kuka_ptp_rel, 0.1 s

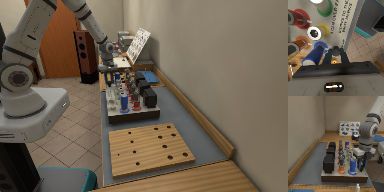R joints -51 30 115 0 35 109, 358 366 97, 0 -1 -100, -85 -53 1, 26. Torso joints 507. Base. Camera 589 -606 532, 0 88 -48, 100 2 3

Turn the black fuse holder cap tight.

PTP_REL {A1 0.01, A2 -0.10, A3 0.20, A4 0.02, A5 -0.37, A6 11.67}
GRIP(22.4)
